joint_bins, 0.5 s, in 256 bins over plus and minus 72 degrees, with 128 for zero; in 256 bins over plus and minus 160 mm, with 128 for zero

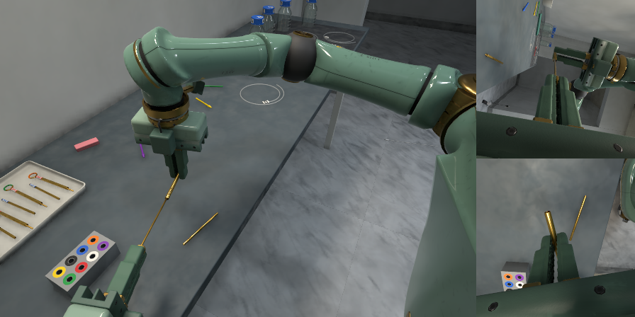R joints 111 22 -80 78 137 -130 12, 602 -116 136, 1 -2 -100, -100 -3 -1, 6. L joints 69 39 -55 86 -50 57 -7, 599 59 126, 7 -100 0, 1 0 100, 2. Torso joints 177. Camera 403 254 517, 17 -74 -66, -97 -23 0

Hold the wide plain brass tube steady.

128 128 128 128 128 128 128 0 132 112 122 126 123 113 138 0 128
